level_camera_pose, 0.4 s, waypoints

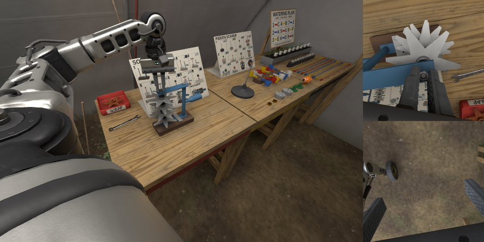R 489 209 -368, 0 100 0, 74 0 -68, 110. L -83 276 488, 0 100 0, -99 0 -16, 12. Base. Head 43 43. Camera 1300, 0 68 73, 100 0 0
R622552158500600500574500432110 L479569372500600500401500484012 B500500500 E500500

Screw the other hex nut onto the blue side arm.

L479569372500600500426500567000
